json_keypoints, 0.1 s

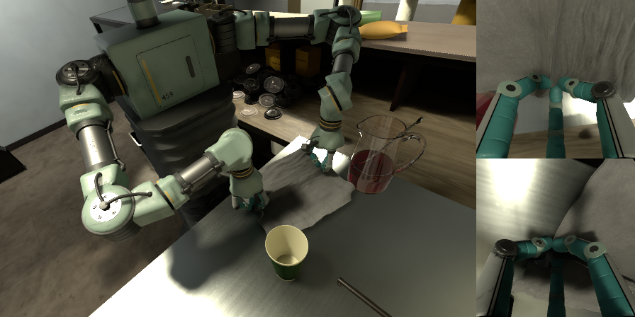R 395 3 930, 1 7 -100, 10 99 7, 5, tips 0 -12 143, 4 1 142, -11 9 145. L 431 268 931, -1 -7 -100, -90 -44 4, 3, tips 0 12 145, 12 -5 144, -3 -1 146. Camera 769 -218 1519, -65 35 -68, 59 79 -15
{"right": {"points": [394.5, -5.5, 1049.2, 394.2, -9.3, 928.6, 396.8, 15.2, 930.4], "thumb": [0.0, -12.2, 143.3], "index": [4.2, 1.3, 142.0], "middle": [-11.1, 9.4, 145.2]}, "left": {"points": [432.0, 276.9, 1050.4, 420.9, 262.9, 931.1, 441.8, 273.1, 930.3], "thumb": [0.0, 12.3, 144.7], "index": [12.4, -4.9, 144.5], "middle": [-3.0, -1.3, 145.9]}}

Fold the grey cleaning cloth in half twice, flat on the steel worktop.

{"right": {"points": [393.9, -6.7, 1074.8, 393.0, -17.0, 953.8, 396.8, 20.6, 956.5], "thumb": [0.0, 7.8, 131.2], "index": [-19.7, -10.8, 122.1], "middle": [17.2, -10.3, 120.7]}, "left": {"points": [432.5, 277.4, 1075.6, 411.6, 258.8, 956.8, 452.4, 278.8, 955.2], "thumb": [0.0, -11.1, 129.7], "index": [-16.6, 9.1, 121.7], "middle": [28.4, 16.0, 115.9]}}
